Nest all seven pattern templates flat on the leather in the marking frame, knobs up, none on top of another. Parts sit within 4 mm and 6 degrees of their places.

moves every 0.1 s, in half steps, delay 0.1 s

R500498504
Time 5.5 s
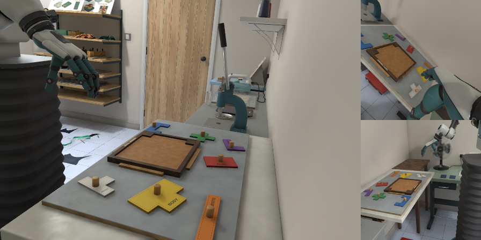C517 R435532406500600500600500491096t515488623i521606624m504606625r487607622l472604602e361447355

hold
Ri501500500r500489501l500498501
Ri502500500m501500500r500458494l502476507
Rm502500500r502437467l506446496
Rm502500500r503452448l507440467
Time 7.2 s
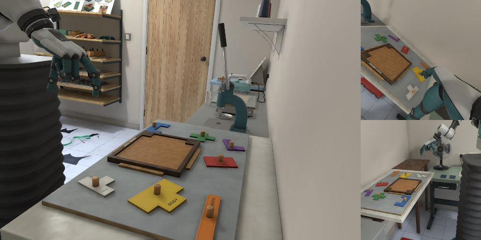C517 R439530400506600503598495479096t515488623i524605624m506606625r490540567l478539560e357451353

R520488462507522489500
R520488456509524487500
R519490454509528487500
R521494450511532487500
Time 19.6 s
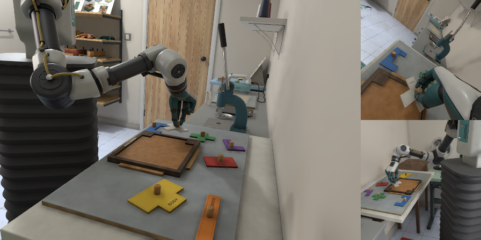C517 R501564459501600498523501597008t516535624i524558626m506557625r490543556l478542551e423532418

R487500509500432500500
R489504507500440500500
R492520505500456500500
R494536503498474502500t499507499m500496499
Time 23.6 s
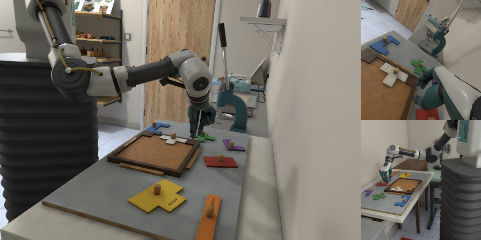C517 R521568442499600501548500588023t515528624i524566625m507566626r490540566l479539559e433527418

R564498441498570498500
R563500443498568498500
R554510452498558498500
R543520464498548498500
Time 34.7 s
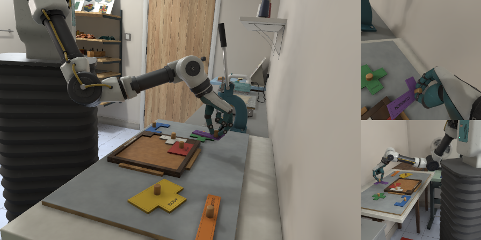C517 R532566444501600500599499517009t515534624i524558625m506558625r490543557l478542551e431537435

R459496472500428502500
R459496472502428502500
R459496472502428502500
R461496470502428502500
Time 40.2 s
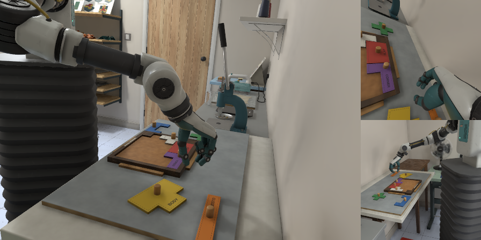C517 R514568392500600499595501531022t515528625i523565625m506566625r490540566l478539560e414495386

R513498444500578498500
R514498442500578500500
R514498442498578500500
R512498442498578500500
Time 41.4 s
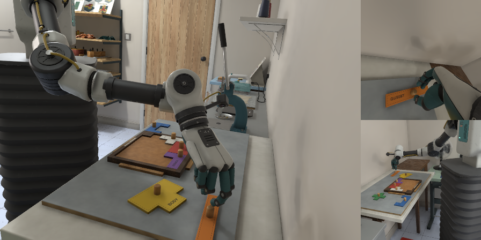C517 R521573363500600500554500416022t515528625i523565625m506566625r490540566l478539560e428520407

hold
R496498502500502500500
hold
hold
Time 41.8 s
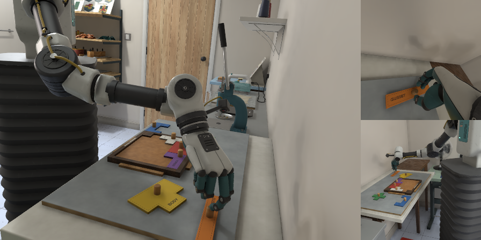C517 R521574363500600500554500416022t515528625i523565625m506566625r490540566l478539560e429521408

R498508502
R500520502t500506500i500496500m500495500
R498526502
R498522502t500505500i500496500m500495500
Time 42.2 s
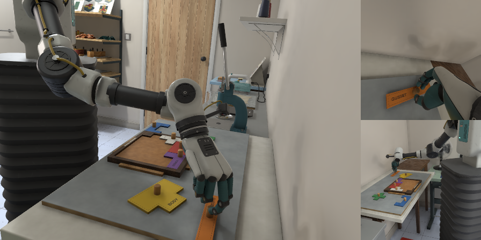C517 R521578363500600500553500415013t515533625i523561625m506561625r490540566l478539560e430522410

R498510502t500505500i500496500m500495500
R498502502t500505500i500496500m500495500
Rt500501500i500499500m500499500
Rt501506498i500498499m500498498r500500499l501501499
R498488502t501510496i499496498m500496497r500500497l501500497
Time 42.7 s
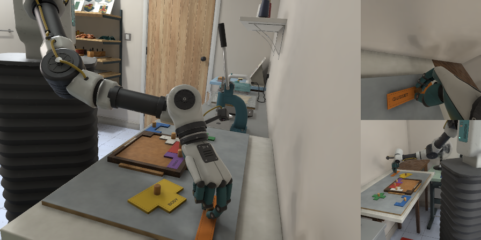C517 R521579363500600500553500415010t515534625i524560626m506559626r490540566l478539559e430523411

R498476502l501500497
R498456502i499495498m500495498r500500497l501500497
R493446507i499495499r500500497l501500497
R484440520r500500497
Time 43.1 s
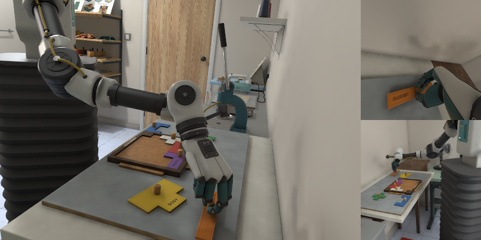C517 R521574363500600500553500416009t515536624i524559625m507559625r490540562l479539556e428521407

R472448537r500500497l500500498
R456464563
R442480580r500501497l500501498
R435492591
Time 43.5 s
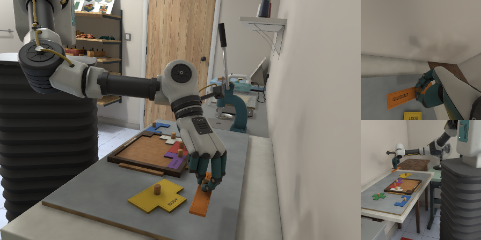C517 R515566371500600499553499415009t515536624i523559626m507558625r490540559l479539553e417517399

R433496595
R435498595r499501499l500501499
R435498593
R435496593500502502500
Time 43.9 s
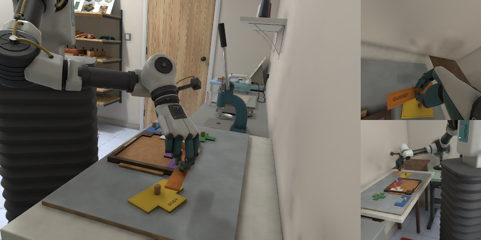C517 R502566389500600499553499415009t515536624i523559626m507558625r490542557l479541551e407514394

R435498593r500501499l500501499
R437498595
R435500595
R437498593
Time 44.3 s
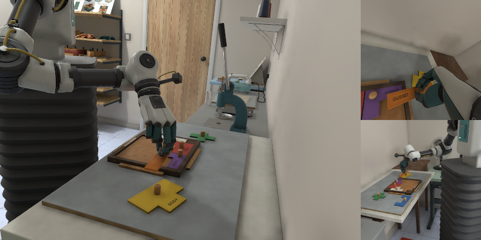C517 R489566407500600499553499415008t515536624i523559626m507558625r490542556l478542551e399525402

R435498595502502500500
R437498595
R437500593
R442502586
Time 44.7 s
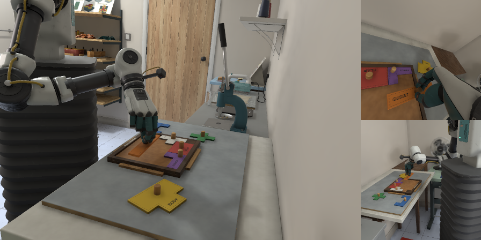C517 R477566425501600500552500415008t515536624i523559626m507558625r490542556l478542550e389543427

R449506575
R467518552
R481532528
R493536511
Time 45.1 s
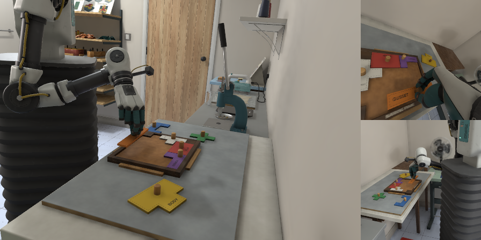C517 R468568438501600500552500415008t515536624i523559626m507558625r490542556l478542550e380549449

R498530504
hold
R500504504
hold
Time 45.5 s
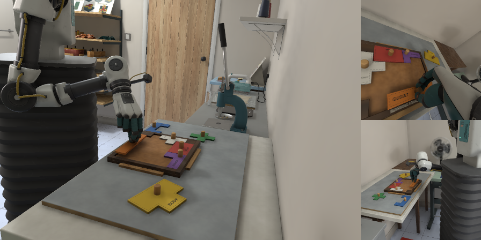C517 R467573438500600500552500415008t515536624i523559626m507558625r490542556l478542550e378548450

hold
hold
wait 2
R502498502
R504498504
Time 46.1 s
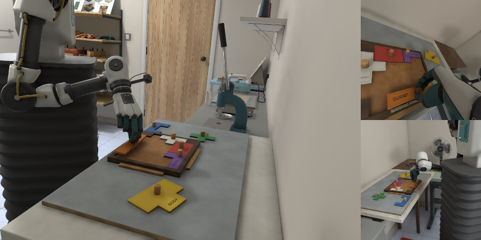C517 R467573438500600500552500415008t515536624i523559626m507558625r490542556l478542550e378549450

hold
hold
hold
R498500500496502496500
R496504500495504492500
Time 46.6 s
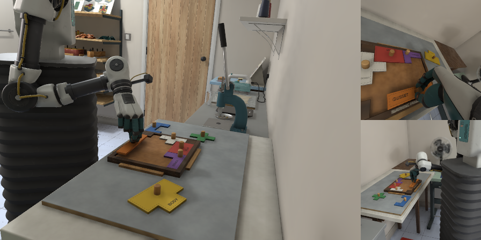C517 R468573439500600500552500415008t515536624i523559626m507558625r490542556l478542550e378549451

R496510502495504492500
R498512502
R496512502
R496508500
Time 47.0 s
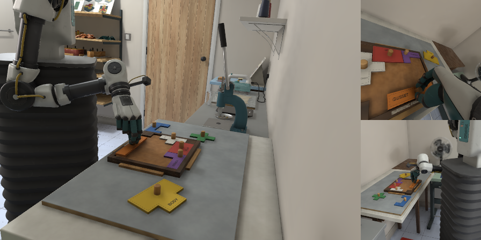C517 R467576438504600497550495414008t515536624i523559626m507558625r490542556l478542550e375548453

R496502500
hold
R500498502
hold
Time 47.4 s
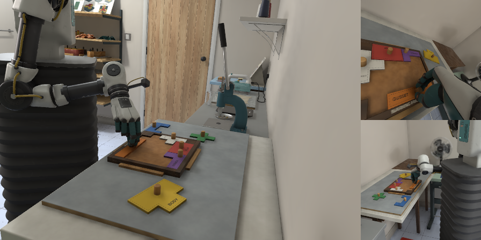C517 R467577438504600497550496414008t515536624i523559626m507558625r490542556l478542550e374548452

hold
Rt500504499i500497499m500498499
Rt500499500i500499500m500499500
R500500504t500498500i500502500m500502500
R500498504t500496500i500505500m500504500
R500488504t500495500i500506500m500506500r500499502l500499501
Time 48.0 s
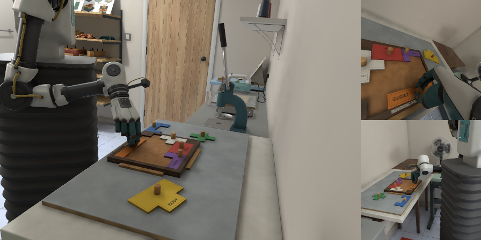C517 R467577438504600497550496414013t515533624i524562626m507561625r490542556l478542550e374548453

R502476500m500505500r500497503l500498505
R505462493500502502500i500501500r500499506l500499504
R510456483500506502500t500499500r500499504l501498504
R522464458500510502500t500499500r500500503l501499504
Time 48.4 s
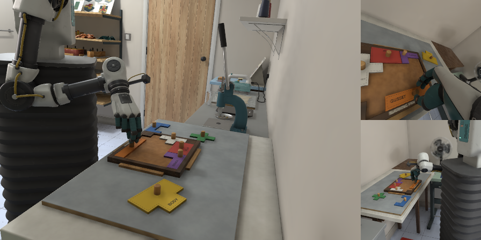C517 R467571437504600497549496413022t515529624i524565626m507566625r490540561l478540555e378548449

R532480435500516502500r500500502l501499504
R541490411500522502500r500500502
R545494403502524502500r500500502
R548496399500524502500r500500502
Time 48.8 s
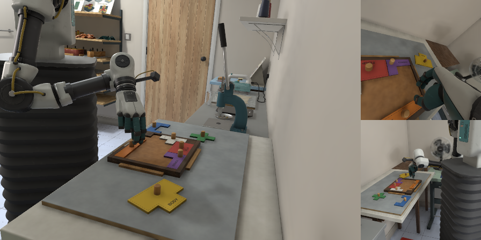C517 R476569418502600498535498406022t515528624i524565626m507566625r490540564l479539559e389541423

R546496399500524502500r500500502
R546496401500526502500
R546494401502524502500
R546496401502524502500
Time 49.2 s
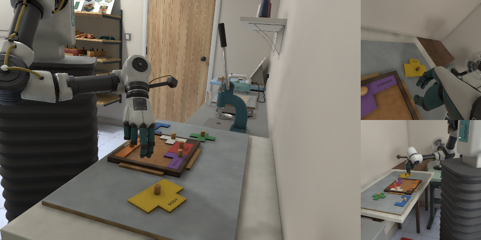C517 R483569400501600499521499402022t515528624i524565626m507566625r490540566l479539559e400524401

R545498403502524500500
R540508416500522500500
R531516433500516500500
R518524460500510502500
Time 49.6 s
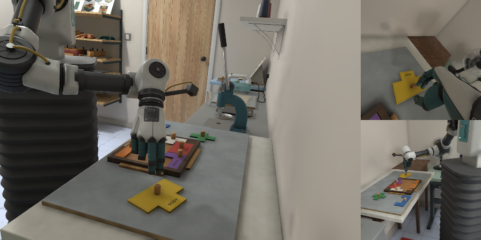C517 R492571382500600500506501400022t515528624i524565626m507566625r490540566l479539559e408518397

R508522483
R502514498
R500504502498500498500
hold
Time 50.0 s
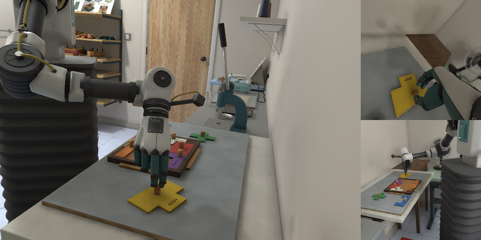C517 R492574380499600500504500400022t515528624i524565626m507566625r490540566l479539559e410521400

hold
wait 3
R498496502
hold
hold
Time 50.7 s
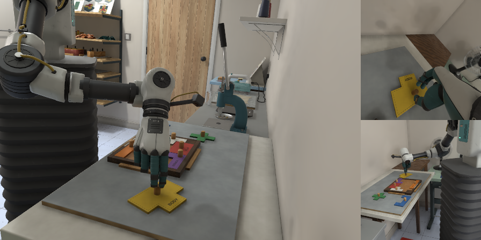C517 R492574380500600500504500400022t515528624i524565626m507566625r490540566l479539559e409521400

hold
R498510502
R498520502t500505500i500494500m500495500
R498526504
R500520504i500494500m500495500
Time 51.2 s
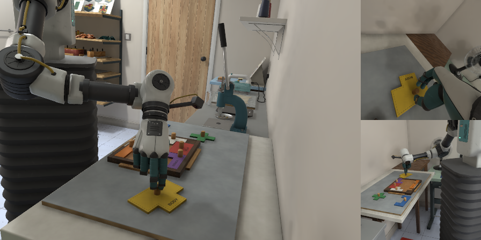C517 R492577380500600500504500400017t515531624i524562626m507563625r490540566l479539559e409524402

R500512502t500504500i500498499m500495500
Rt500504500m500495500
Rt500500499i500498500m500499500
R500494502t500504498i499496499m499498498r500500499
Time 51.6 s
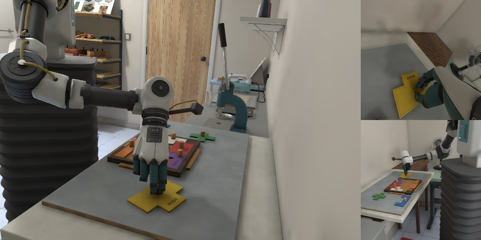C517 R492579380500600500504500400011t515534625i524559625m507559626r490540566l479539559e409525404

R500482502t500505498r500500497l500501498
R500466502i499497499l501500497
R500446502r500500497l501500497
R500432502t501505499r500500497l500500498
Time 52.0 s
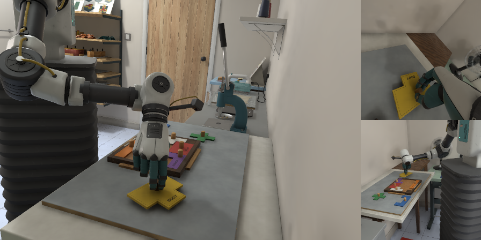C517 R492574380500600500504500400010t515534624i524558625m506559625r490540563l479539556e409522400

R498436502l500501498
R498452502t501506499r500501498l500501498
R500472502t501505499r500501498
Rl500501499
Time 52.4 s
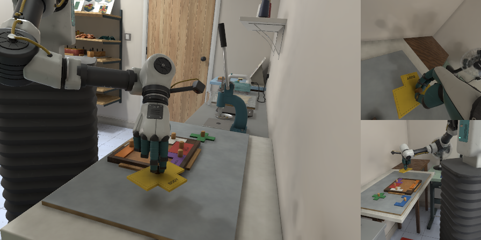C517 R492565380500600500504500400009t515534624i524558625m506559625r490541560l479540554e410512393

Rr499501499
hold
hold
B497500505
B487498518
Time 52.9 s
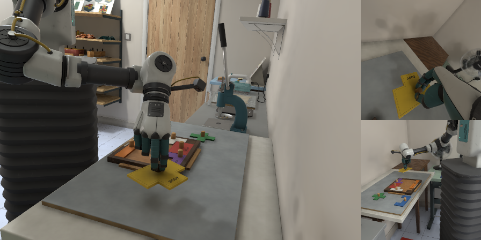C517 R492565380500600500504500400009t515534624i524558625m506559625r490541559l478541553e410512393

B474495536
R492494499 B464492551
B458491559
B456491561
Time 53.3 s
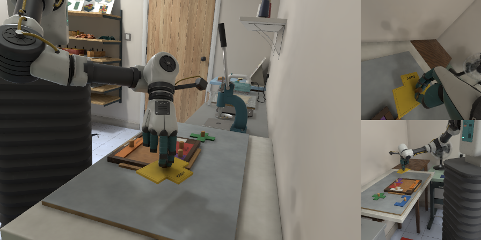C517 R496565389500600500516500401009t515534624i524558625m506559625r490541559l478541553e413511391

B461492555
B470494543
Rt500505499 B483497524
hold
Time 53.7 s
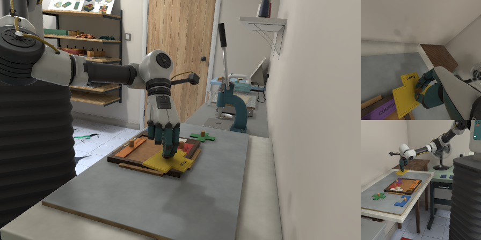C517 R496564399500600500531500405009t515534624i524558625m506559625r490541559l478541553e415513391

hold
hold
hold
hold
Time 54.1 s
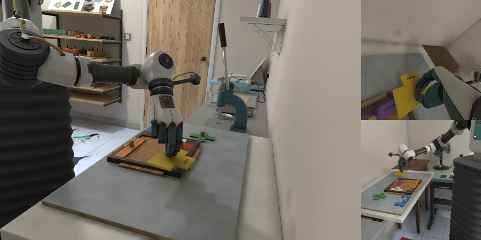C517 R498565401500600500531500405009t515534624i524558625m506559625r490541559l478541553e415512391

hold
hold
hold
hold
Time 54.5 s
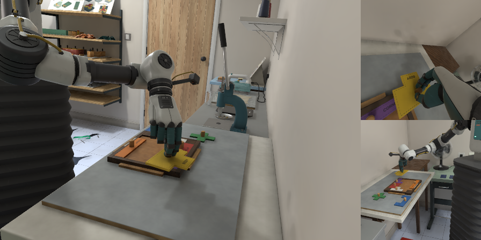C517 R497565400500600500530500405009t515534624i524558625m506559625r490541559l478541553e415512391

R507496511500490500500
R516496522500478500500
R530498539500458498500
R539498552500442498500
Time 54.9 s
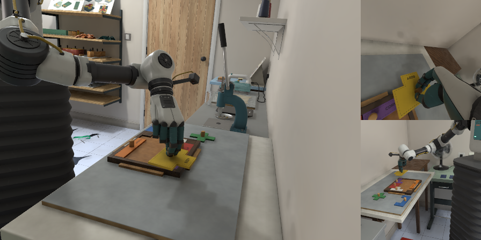C517 R500565404500600500544500410009t515534624i524558625m506559625r490541559l478541553e415514392

R544496560502430498500
R544496562502424498500t500506498i499496499m500499500r500501499
R538496558502424498500m500498500l500500499
R534498557502424498500t500507497i499495498r500501498
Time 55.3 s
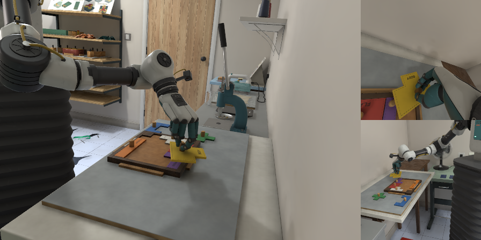C517 R508565413500600501577500436009t514535624i524558626m506559625r490542559l478541553e415516394

R527496554502422498500t500507498m500497499l500501498
R521496550502422500500r500501498
R515496545502422500500
R510496541504422500500
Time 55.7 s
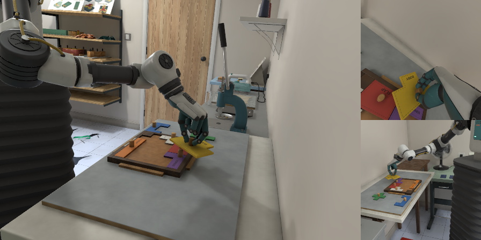C517 R514565424500600501599501490009t513535624i523558625m506559625r490543556l478542551e416511391

R504496538504422500500
R497496534504424500500
R491496531502424500500
R487496527502426500500
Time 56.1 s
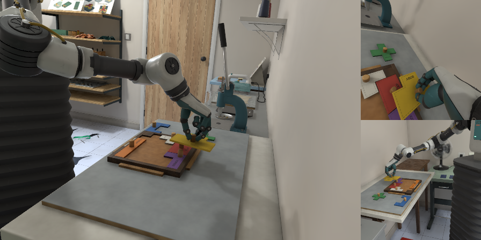C517 R514565430499600503594500535009t513535624i523558625m506559625r490543556l478542551e419504388

R480496524502426500500
R476496521502424502500t502507498m500497498
R470494519502422502500
R462494518504422502500
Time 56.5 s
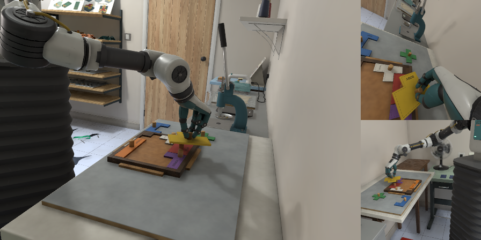C517 R510565434497600502565500576009t514535624i523558625m506559625r490543556l478542551e423502390

R455494513502422502500
R451496509502422504500
R444496506500422504500
R438496502500422504500
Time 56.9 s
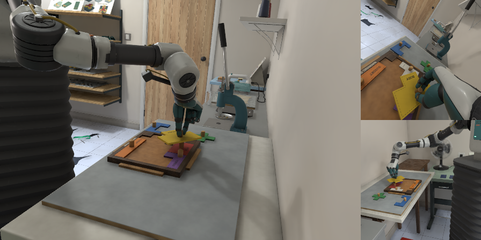C517 R501565436495600501512499599009t514535624i523558625m506559625r490543556l478542551e426505394

R436498498500426502500
R437502496500434502500
R449518497498452502500
R466534497498470504500
